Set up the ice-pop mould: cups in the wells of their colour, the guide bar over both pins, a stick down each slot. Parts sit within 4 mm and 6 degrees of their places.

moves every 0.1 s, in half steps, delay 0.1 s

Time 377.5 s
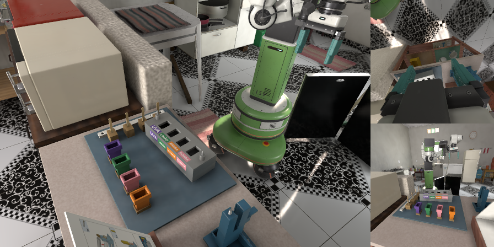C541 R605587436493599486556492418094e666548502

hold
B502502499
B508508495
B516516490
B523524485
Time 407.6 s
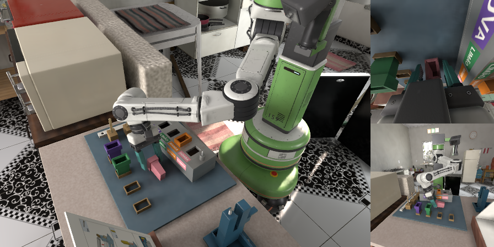C541 R479669390525591468578500563052e544599392

R496496505483500487500e460488518
R497498503491500493500
R499500502497500497496
R500500500
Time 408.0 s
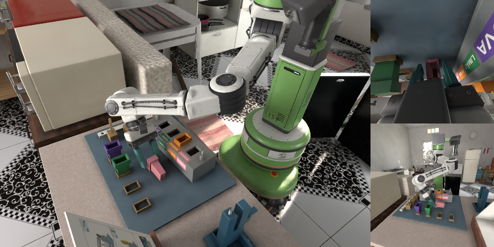C541 R479669391534583457578500563044e535596396

R500498500500500500496
hold
R500500500500500500496
hold
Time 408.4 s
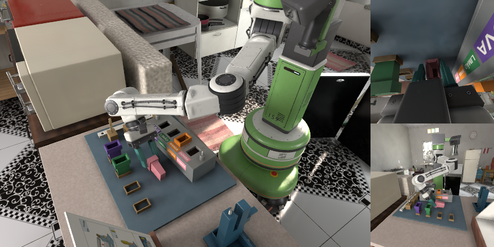C541 R479669391535583457578500563036e535596396

R499500502500500500496
hold
R502498501502500501496
hold
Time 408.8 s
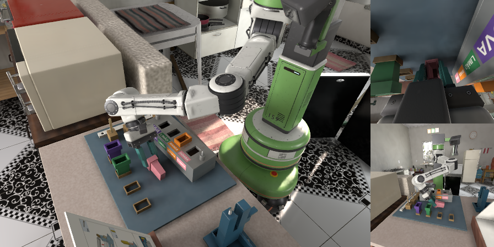C541 R478669391535583457578500563033e535597396

R500500500
hold
R499492502e500490500
R500476500e502476499
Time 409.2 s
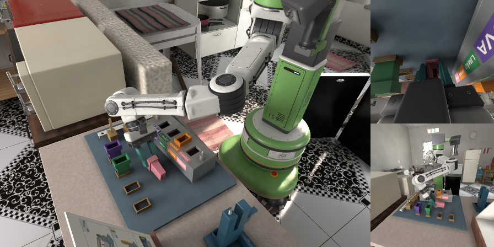C541 R479669391535583457578500563033e535597396

R500460500e502460499
R500448500e502454499
R500442500e501448498
R500456500e500456500
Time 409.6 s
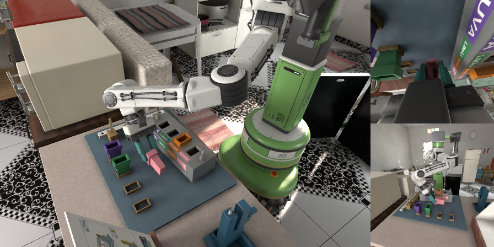C541 R478660391534584457578500563033e535590396

R500458500e500458500
R500458500e500460500
R500460500e500462500
R502464501e500464500
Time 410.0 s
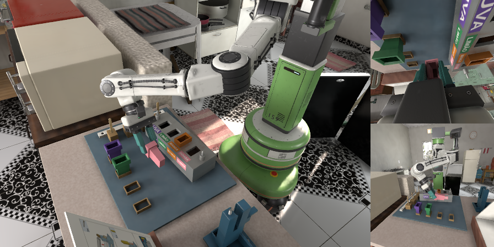C541 R479651391535584457578500563033e535580396

R500464500e500462500
R500464500e500464500
R500472500e499468502
Re499480502
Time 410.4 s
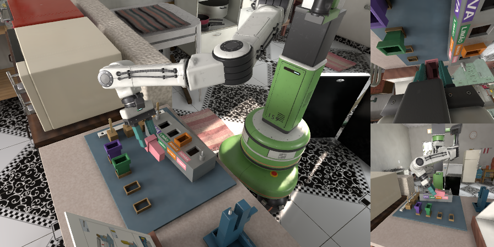C541 R479644391535584457578500563033e535573396

hold
hold
hold
hold
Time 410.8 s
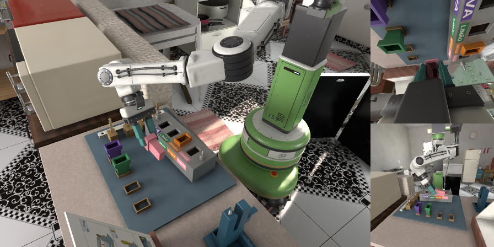C541 R479643391535584457578500563033e535570396

hold
R504496501500496506500
R508494502500490515500
R513492504502482521500
R517492505503476526500
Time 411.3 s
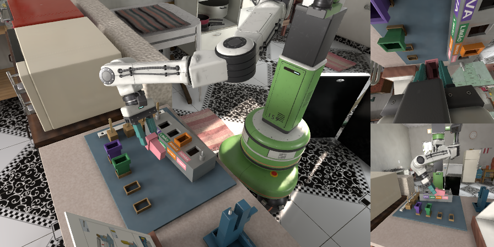C541 R479642392532585458576504565033e537570395

R519492505502474530500
R522492504502474530500
R522492504504476530500
R522492504504476530500
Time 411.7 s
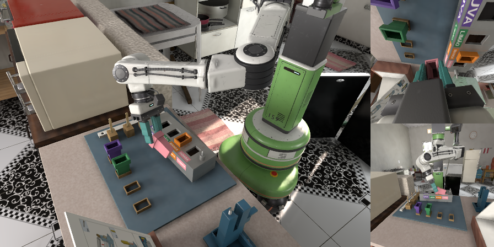C541 R483641393521591465561516578033e549572390

R522492504504476530500
R524490505502474530500
R524490505504474530500
R524490503504476530500
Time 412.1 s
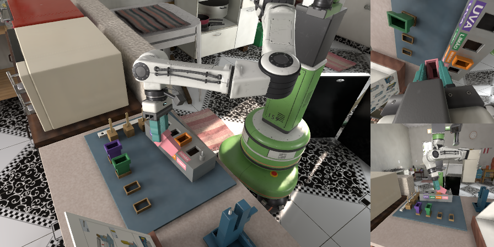C541 R488639393506595469541526587033e563576388

R526492503504476530500
R528492504503474528500e570518501
R528490504503474528500
R528490504502476530500
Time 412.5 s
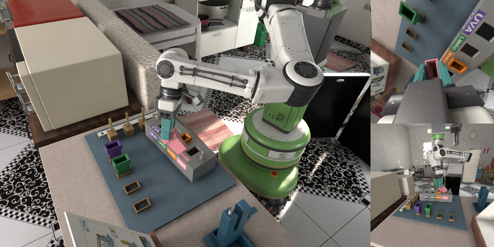C541 R492638394492595471521530593033e578581388

R530490502504476530500
R530490502504476530500
R530490502502474530500
R530492502502474530500
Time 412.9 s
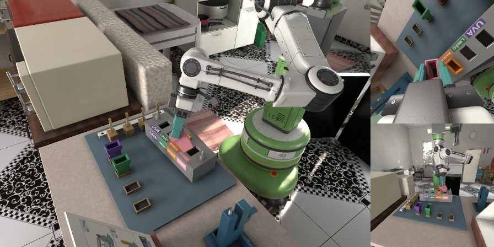C541 R499636395475592470495530595033e594587391

R529494502504476530500
R527494501504476530500
R525496501502476530500
R523498500502474530500
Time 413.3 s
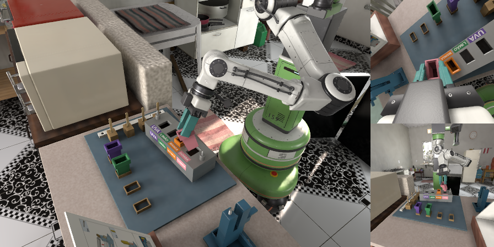C541 R505634395461586466471524593033e608596399

R521498500502474530500
R518500501502476530500
R516500501502476530500
R515502500504476528500
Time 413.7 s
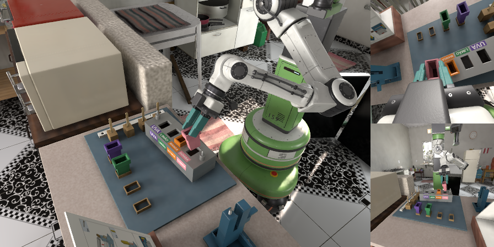C541 R509634395452578460453515587033e620607411

R513502499504480524500
R509502498501484519500
hold
hold
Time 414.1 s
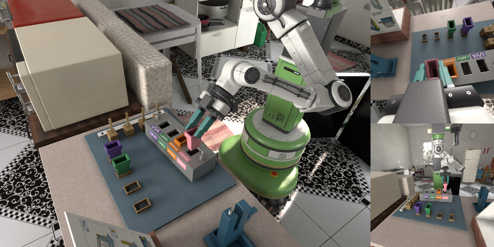C541 R512635395444568452437502578033e626616423

R500500500500500500500
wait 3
R502500501
R502502501
hold
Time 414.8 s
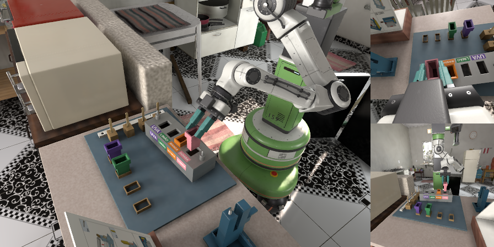C541 R512635395444567452436501577033e626616424

hold
hold
R500510500
R500520500502500501500
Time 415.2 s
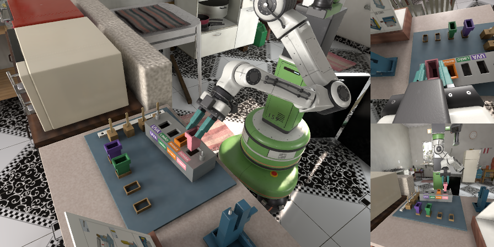C541 R513635395444567452436501577033e626616424

R500524500
R500528500
R500536500
R500546500
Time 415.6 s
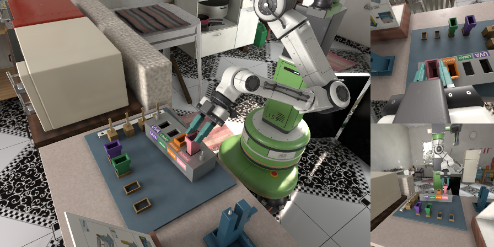C541 R513641395443567452436501577033e627618426

R500550500
R500548500500500500511
R499536502
R500522500
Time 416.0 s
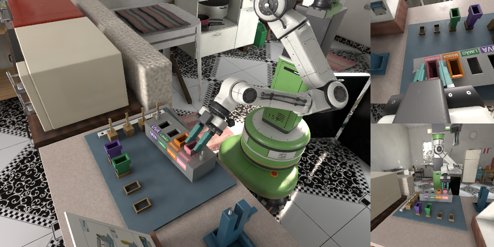C541 R512650395443567452436501577033e628620430

R502510501
hold
hold
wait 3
R500494500
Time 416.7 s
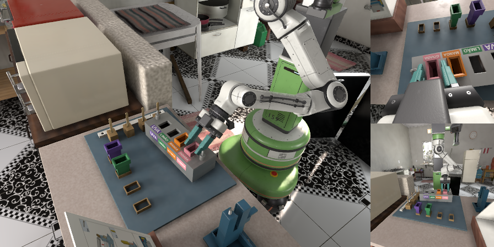C541 R513653395443567452436501577044e629620431

R500488500
R500478500
R494472498501500498510
R462474493504502493500e452500455
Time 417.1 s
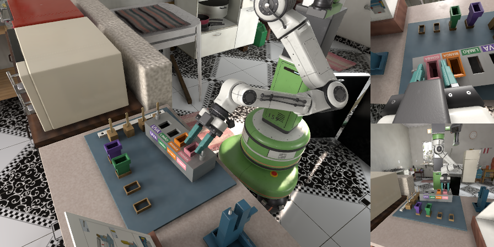C541 R513652395443567452436501577044e629620430

R429482488508504488500e409506431
R406488486513506485500e381502421
R399490484513506483500e373492420
R395494483513506483500e369480427
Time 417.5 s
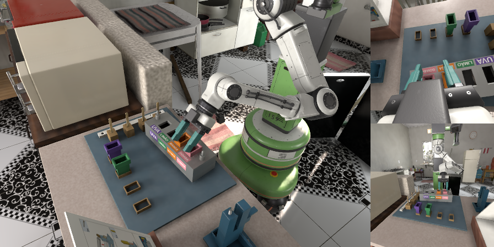C541 R500647392448574458438501579054e613620418

R392500484511506484500e370472438
R394506484511506484500e373466449
R397510483513506483500e377462459
R401512484513506485500e383462471
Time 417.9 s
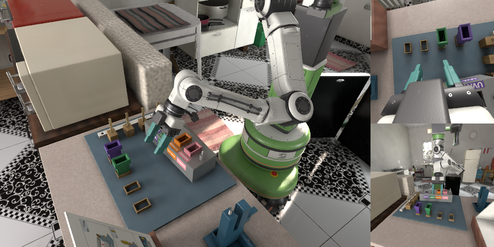C541 R481646389455582466441501581054e585614404

R408512486510506488500e395462483
R432512489507504491500
R459508490504502495500
R483504495
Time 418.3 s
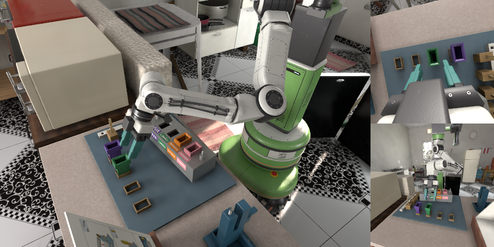C541 R460649386464590476445500583054e563607400

hold
hold
hold
R497510497
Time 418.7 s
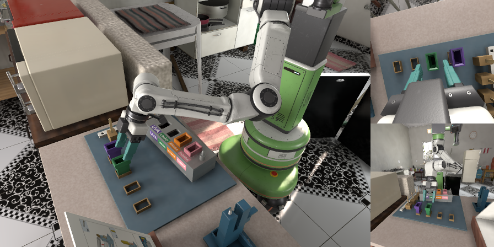C541 R457650386464590477445500584054e561606400

R493520494
R490528493
R490530493500500500496
R490528493
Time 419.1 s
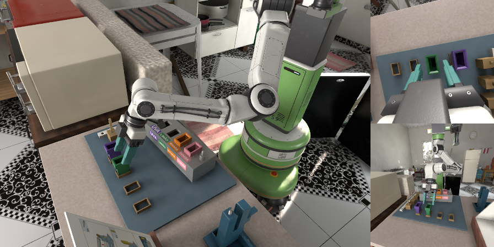C541 R456654384464590476445500584054e560607401

R491522493
R495512496
R498502499500500500496
hold
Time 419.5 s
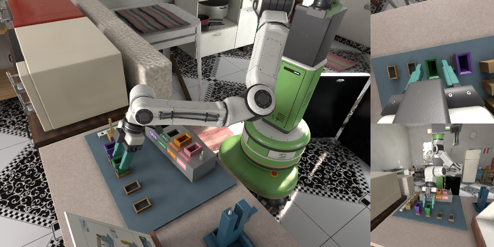C541 R454658383464590477445500584050e558609403

R500498500500500500496
hold
R500500500500500500496
hold
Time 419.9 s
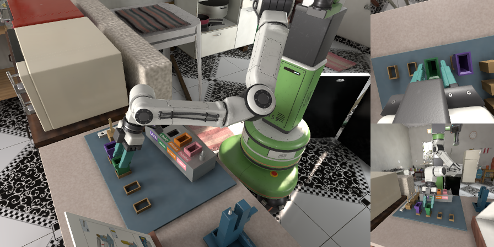C541 R454658383464590477445500584038e558609402

R502500501500500500496
hold
R500498500500500500496
hold
hold
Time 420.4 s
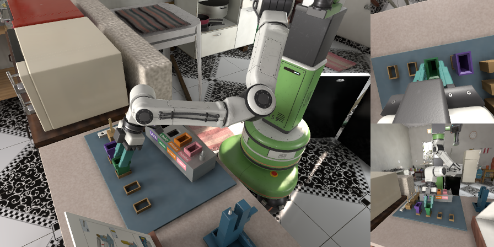C541 R454658383464590477445500584033e558609403

R500498500500500500506
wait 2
R499490502
R499478502
R500460500
R505448504
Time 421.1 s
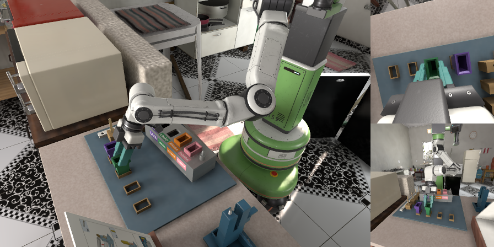C541 R454656383464590477445500584033e558608402

R528446525500498500500e523486486
R556452545500496500500e545498488
R571458558500494500500e555508495
R576462561501494498500e552510498
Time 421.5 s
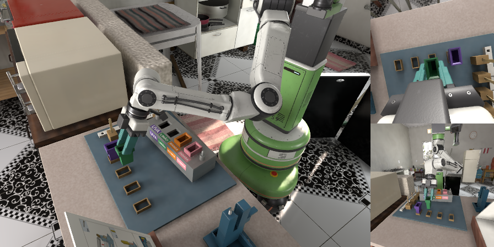C541 R460646388464590476444500583033e563606399

R576464563501494498500
R578468564501494498500
R577472566501494498500
R579478566501494498500e545516509
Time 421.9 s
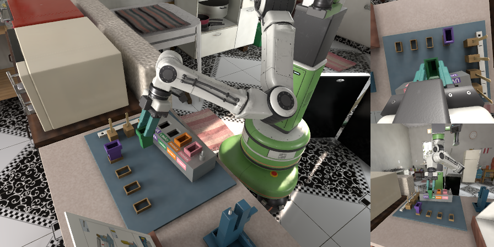C541 R475638401466590474441500580033e574608400

R576486563500494500500e545516511
R569492557502494501500e540514511
R552496544502496499500e531498500
R534500526e520480489
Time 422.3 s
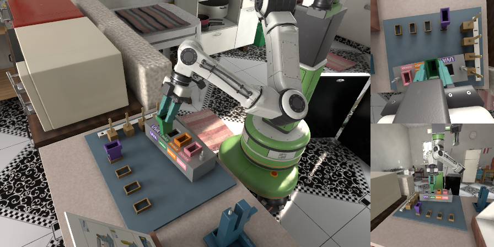C541 R491635413466590473437500578033e583612402

R515500513e510480488
R505500505
hold
hold
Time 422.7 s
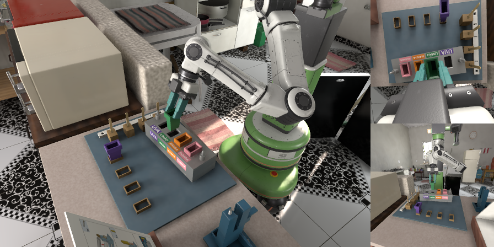C541 R495634417467591473437500577033e586609400

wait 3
R502500501
hold
hold
R500500500
hold
R500502500
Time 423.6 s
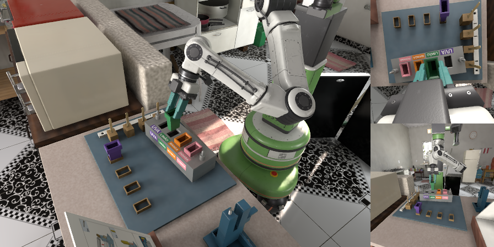C541 R495635417467591473437500577033e586609401

R500510500500498500500
R500522500
R500528500
R500532500
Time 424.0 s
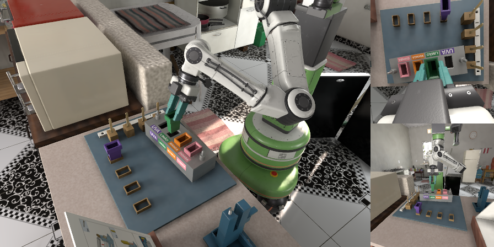C541 R495638417468591473436500577033e587610402

R499540502
R500546500
R500550500e515516513
R500552500500500500513e513514512
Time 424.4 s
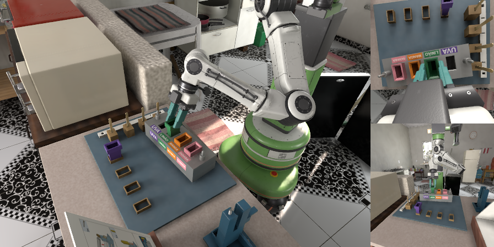C541 R495647417468591473436500577033e589614405

R500540500
R500524500
hold
R502502501
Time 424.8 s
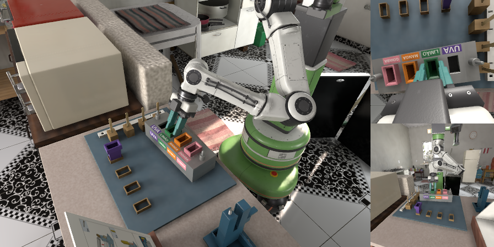C541 R495654417468591473436500577035e592616407

hold
R500500500
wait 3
R500494500
R500488500
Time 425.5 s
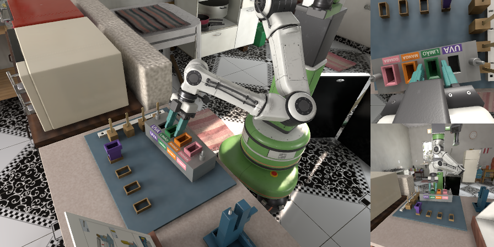C541 R495654417468591473436500577046e592616407

R499478502
R496470501500500500508
R469468491500502500500
R441470479500506500500
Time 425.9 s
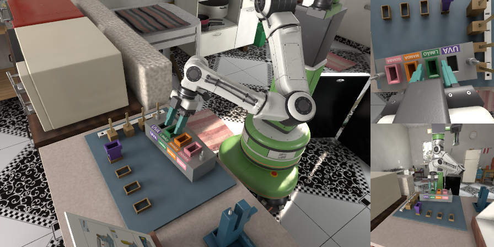C541 R495650417467591473436500577046e590615406

R418482473500506500500e427476479
R411492470499506502500e421476484
R406500471499506502500e422480488
R405504469499506502500e423482493
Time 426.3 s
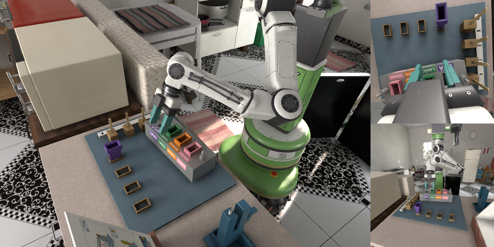C541 R482646413467591474438500579054e576611402

R405508469500506500500e424480497
R407510469500506500500e425480501
R412512473498508501500e432482506
R422512474498506501500e440482506
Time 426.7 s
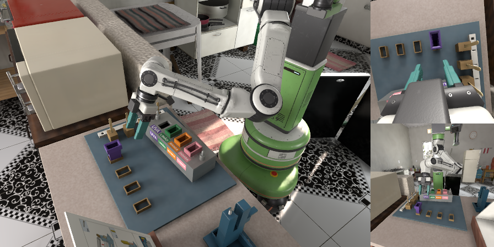C541 R460648406466591476442500582054e560607401

R443510480499504502500
R466508488
R485504494
hold
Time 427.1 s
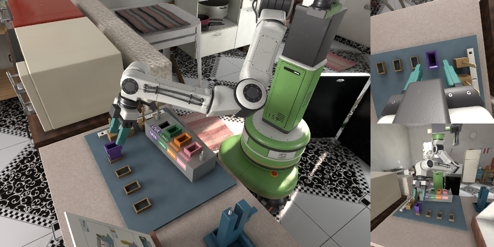C541 R448650402465591477445500584054e550604402

hold
hold
R497508497
R493518494
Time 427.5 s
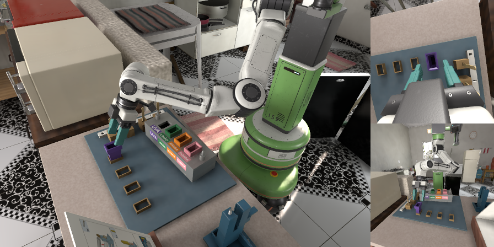C541 R447650401464590477445500584054e550604402

R490528493
R490530493500500500496
R489528495
R491522495
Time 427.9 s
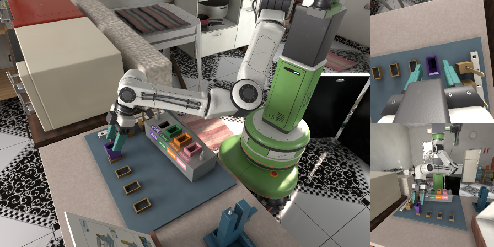C541 R445656400464591477445500584054e548606404

R495512496
R499502498500500500496
hold
R500498500500500500496
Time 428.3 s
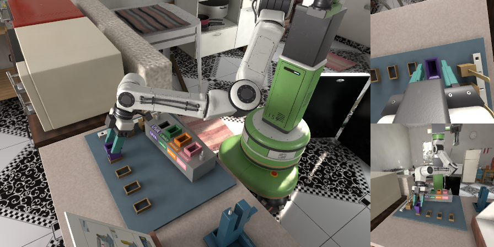C541 R444658399464591477445500584046e548607405

hold
R502500501500500500496
hold
R500500500500500500496
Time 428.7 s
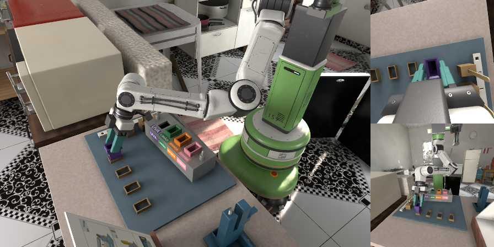C541 R444658399464591477445500584038e548607405

hold
R500498500500500500496
hold
hold
R500490500500500500506
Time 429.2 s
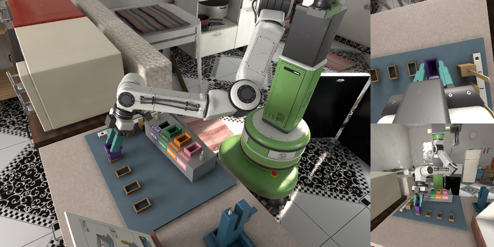C541 R444658399464591477445500584033e548607405

R499480502
R499462502
R505448504e500476485
R530446519500498500500e520482481
